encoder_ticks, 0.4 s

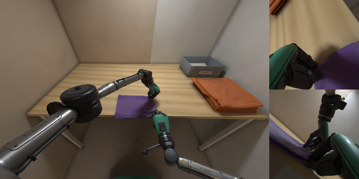R joints 17 50 -66 121 -66 -63 97, 447 -119 23, 78 -2 -62, 62 13 78, 0, tips 16 40 125, 22 54 127, 4 55 125, -13 47 122, -27 49 110. L joints 82 -7 -85 39 85 -57 -39, 595 -118 29, 10 21 -97, -20 96 19, 2, tips 15 -37 124, 21 -55 127, 2 -53 128, -13 -47 122, -27 -49 110. Torso joints 245. Base. Head 0 34. Camera 142 0 505, 75 0 -66, 0 -100 0
2241,2617,1292,3420,1293,1329,3147,0,16,40,125,22,54,127,4,55,125,-13,47,122,-27,49,110,2981,1972,1078,2490,3020,1402,1601,2,15,-37,124,21,-55,127,2,-53,128,-13,-47,122,-27,-49,110,245,0,0,2048,2049,2439

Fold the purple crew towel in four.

2256,2610,1283,3445,1292,1316,3005,0,22,84,97,18,24,112,5,42,119,-12,47,122,-27,49,110,2996,2040,1083,2601,3003,1402,1658,0,21,-80,99,18,-25,112,6,-35,118,-13,-47,121,-28,-50,110,245,0,0,2048,2049,2439
